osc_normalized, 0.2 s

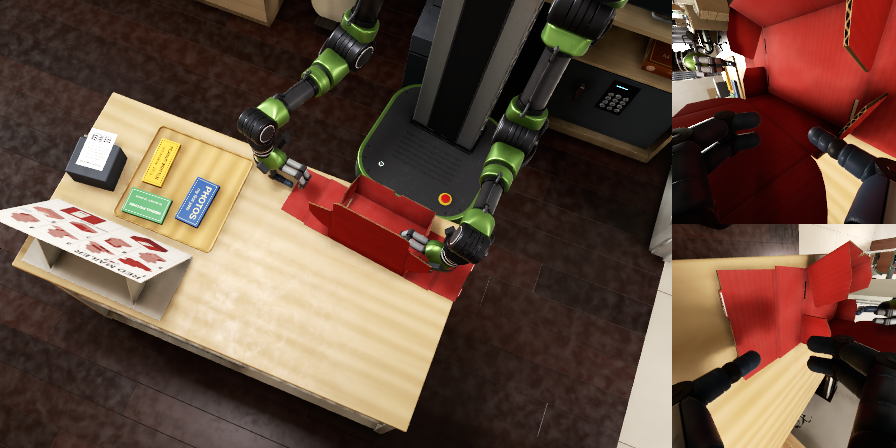R 571 -202 832, 4 76 -65, -10 64 76, 45, tips 0 -32 130, 12 30 130, -12 30 130. L 593 131 868, 12 -80 -59, 10 60 -79, 46, tips 0 33 130, 12 -30 130, -12 -30 130. Base. Camera 1128 227 2548, -28 -16 -95, -52 85 1

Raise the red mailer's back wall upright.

[-0.002, -0.009, -0.084, 0.006, 0.004, 0.003, 0.28, 0.000, 0.000, 0.000, 0.000, 0.000, 0.000, 0.000, 0.000, 0.000, 0.000, 0.000, 0.000, 0.000, 0.000, 0.000, 0.07, 0.000, 0.000, 0.000, 0.000, 0.000, 0.000, 0.000, 0.000, 0.000, 0.000, 0.000, 0.000]
